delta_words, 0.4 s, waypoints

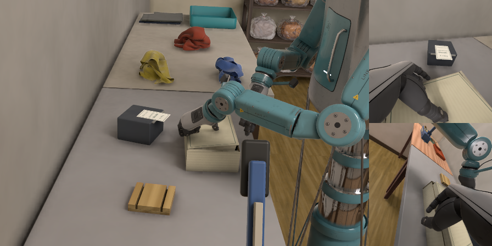R 222 569 1237, -7 100 0, -54 -4 -84, 6, tips 15 32 124, 16 61 125, 6 44 75. L 68 565 1210, 21 73 65, 96 -26 -1, 59, tips 14 4 124, 15 -96 125, 6 -44 74. Base. Camera 641, 2 41 91, 100 -5 0

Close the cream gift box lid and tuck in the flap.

R right 9 up 31 tipaway 0 open 1t500500500i499500500m500499499 L down 7 near 2 tipnear 1 tipleft 13 close 1t495499500i500500500m500500500 B500500500
